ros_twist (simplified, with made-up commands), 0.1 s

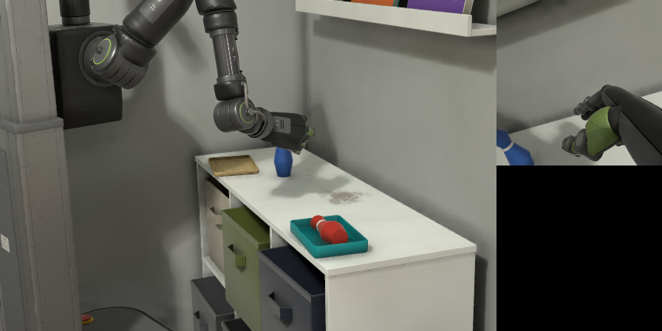R 398 -311 150, 58 65 -50, 75 -66 0, 41, tips 16 21 114, 25 76 114, 7 80 114, -12 47 64, -26 44 58. Camera -742 -1693 546, 57 78 -25, 80 -60 -4

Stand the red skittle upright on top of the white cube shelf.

twist: {linear: {x: -0.103, y: -0.194, z: -0.031}, angular: {x: -0.52, y: 0.36, z: 0.09}}
gripper: {position: 0.041}
thumb: {thumb_x: 0.000, thumb_y: 0.000, thumb_z: 0.000}
index: {index_x: 0.000, index_y: 0.000, index_z: 0.000}
middle: {middle_x: 0.000, middle_y: 0.000, middle_z: 0.000}
ring: {ring_x: 0.000, ring_y: 0.000, ring_z: 0.000}
little: {little_x: 0.000, little_y: 0.000, little_z: 0.000}
